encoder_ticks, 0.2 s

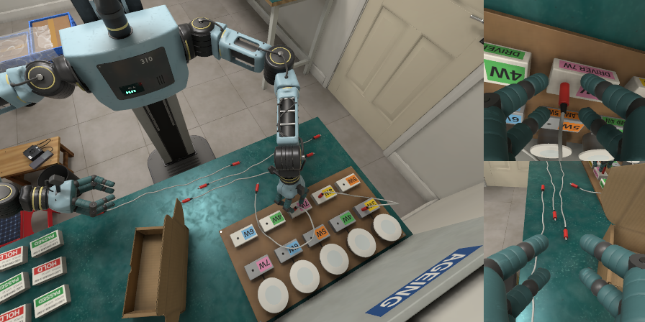R joints 50 93 -61 118 150 -53 0, 407 -213 179, 16 87 -46, 98 -12 13, 27, tips 19 -22 131, 19 22 131, -19 22 131, -19 -22 131. L joints 90 43 -100 72 77 -66 -41, 643 294 70, 34 8 -94, -25 97 -1, 28, tips 19 22 131, 19 -22 131, -19 -22 131, -19 22 131. Torso joints 645. Base. Camera 773 24 816, -41 22 -88, 44 90 2
2617,3107,1357,3394,3753,1449,2044,27,19,-22,131,19,22,131,-19,22,131,-19,-22,131,3069,2532,910,2873,2930,1302,1583,28,19,22,131,19,-22,131,-19,-22,131,-19,22,131,645,0,0,2048

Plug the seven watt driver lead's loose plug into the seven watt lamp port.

2614,3103,1357,3421,3748,1451,2050,27,19,-22,131,19,21,131,-19,22,131,-19,-22,131,3103,2522,949,2843,3001,1221,1578,28,19,22,131,19,-22,131,-19,-22,132,-19,22,131,646,0,0,2048
